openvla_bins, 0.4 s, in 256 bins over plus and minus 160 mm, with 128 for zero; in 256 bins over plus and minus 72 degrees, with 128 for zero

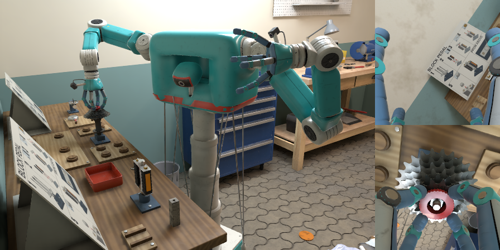R -411 -85 1366, 2 94 34, 0 -34 94, 38, tips 0 -26 124, 26 0 123, 0 25 123, -26 0 124. L 129 -157 762, -100 10 1, -2 -29 96, 126, tips 0 73 123, 73 0 123, 0 -73 123, -73 0 123. Base. Camera 1397, -2 -94 -34

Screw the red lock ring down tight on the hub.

128 128 128 128 146 135 42 128 130 127 124 128 127 128 124 127 132 128 126 128 128 128 128 128 128 255 128 128 128 128 128 128 128 128 128 128 128 128 128 128 128
